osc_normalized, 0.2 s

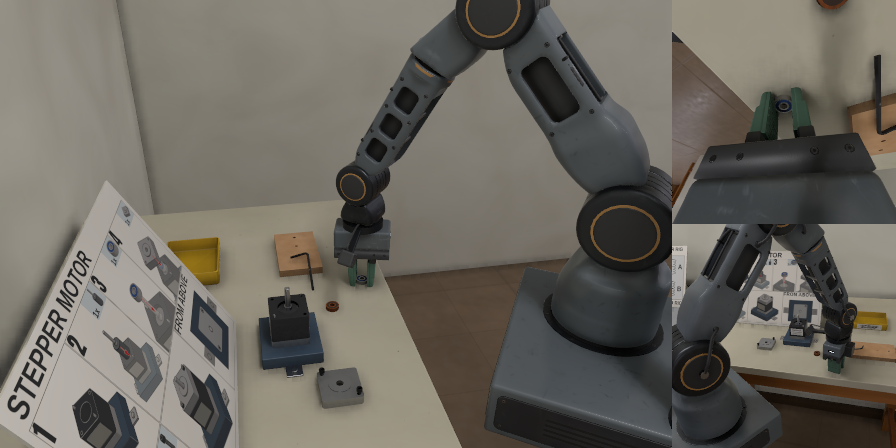R 447 -43 13, 0 0 -100, 95 32 0, 20. Base. Camera 138 733 560, 37 -80 -47, -91 -42 -1

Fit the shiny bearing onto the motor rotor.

[0.015, 0.083, 0.130, 0.000, 0.000, -0.056, 0.99, 0.000, 0.000, 0.000]
